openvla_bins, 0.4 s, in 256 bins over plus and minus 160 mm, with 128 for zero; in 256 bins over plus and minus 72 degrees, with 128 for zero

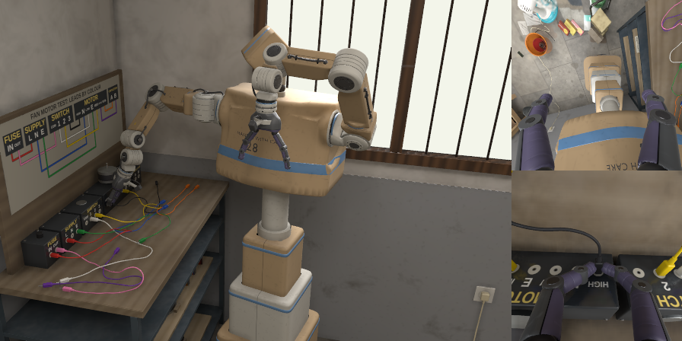R -595 131 2056, -45 78 42, -21 37 -91, 5, tips 0 -8 145, 0 14 146. L 24 -31 1454, -3 92 39, -90 -19 40, 126, tips 0 75 146, 0 -74 147. Base. Camera 981, 3 -92 -38

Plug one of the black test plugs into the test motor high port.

131 123 125 128 128 128 51 128 103 136 128 157 139 128 128 128 128 128 128 255 128 128 128 128 128 128 128 128 128
